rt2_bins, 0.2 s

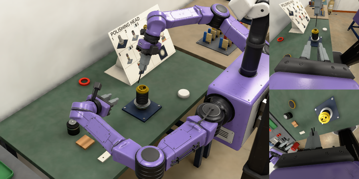R 480 84 264, 5 35 -94, -34 -87 -34, 3. L 470 304 229, 11 -92 -38, -99 -6 -16, 25. Base. Camera -301 1155 1215, 47 -61 -63, -79 -62 1

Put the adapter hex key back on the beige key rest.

0 125 136 123 183 100 157 254 128 127 128 128 128 128 187 128 128 128
